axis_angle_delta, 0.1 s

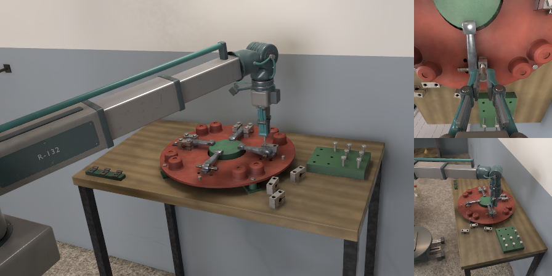R 778 -367 931, -1 0 -100, 100 0 -1, 12. Camera -374 -805 1468, 80 44 -41, 44 -89 -9

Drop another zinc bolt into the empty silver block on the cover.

position: 0.0 0.0 -2.0; gripper: 0.0
